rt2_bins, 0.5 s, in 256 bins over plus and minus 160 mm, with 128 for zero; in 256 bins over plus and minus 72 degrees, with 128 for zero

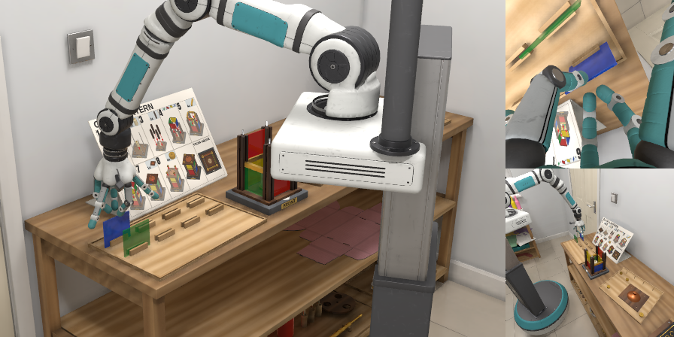R 651 -155 107, 8 -5 -100, 90 -43 9, 17, tips 0 -17 147, 109 -35 133, 10 14 147, -10 13 147, -109 -35 133. Base. Camera -107 1508 988, 21 -90 -39, -97 -24 1

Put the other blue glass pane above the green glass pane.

0 129 128 125 128 128 128 227 128 128 128 128 128 128 128 128 128 128 128 128 128 128 128 128 128 128
